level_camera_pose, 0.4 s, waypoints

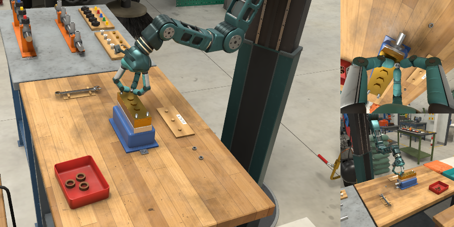R -68 691 1152, -11 99 -4, 93 11 34, 15, tips 0 -16 136, 14 8 136, -14 8 136. Base. Camera 807, 5 55 83, 100 -9 0
R483673538489599496593511534015t500500500i500500500m500500500 B500500500

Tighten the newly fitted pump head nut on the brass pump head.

R483673538489599496594511533007t500504501i496498501m504498500
